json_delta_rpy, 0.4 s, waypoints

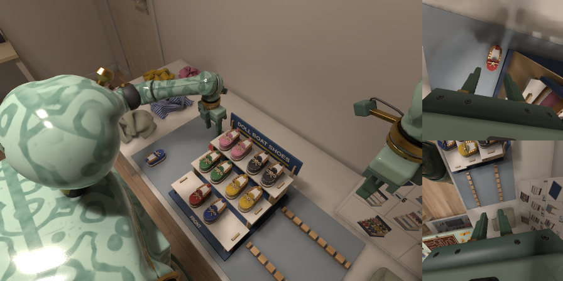R 504 -311 410, 0 0 -100, 100 0 0, 23. L 561 197 133, 0 -8 -100, 0 -100 8, 51. Base. Camera 145 -281 799, 42 50 -76, 75 -66 -2

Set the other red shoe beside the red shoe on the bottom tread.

{"right": {"position": {"x": 0.0, "y": -0.1, "z": 0.1}}, "left": {"position": {"x": -0.1, "y": -8.5, "z": -92.4}, "rotation": {"roll": -0.2, "pitch": -0.6, "yaw": -0.5}}}
